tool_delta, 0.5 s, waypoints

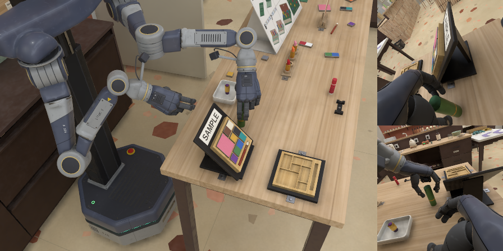R -73 790 883, 53 64 55, 72 0 -69, 47, tips 15 16 124, 24 77 126, 6 77 125, -10 40 66, -21 39 60. L 114 825 846, 0 100 1, 3 -1 100, 40, tips 15 -19 124, 24 -74 126, 6 -74 125, -10 -42 58, -22 -41 53. Base. Camera 896, -6 72 69, 100 8 0

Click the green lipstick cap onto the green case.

R500500500500500500499t500500500m501500500r500500500l499500499 L500500499501500500510t500504500i500495500m501494500r500502507l500502506 B500500500
